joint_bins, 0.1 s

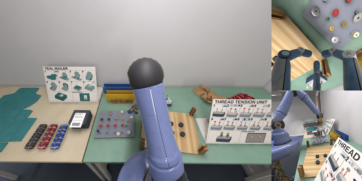R joints -9 30 -19 116 14 36 -15, 464 -52 102, -1 -2 -100, 100 -6 -1, 29, tips 0 -23 133, 19 12 132, -19 11 133. Torso joints 580. Base. Camera 18 126 789, 69 -22 -69, -31 -95 0

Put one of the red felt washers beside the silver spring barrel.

119 130 130 130 130 124 138 52 128 128 128 128 128 128 128 128 128 128 128 128 128
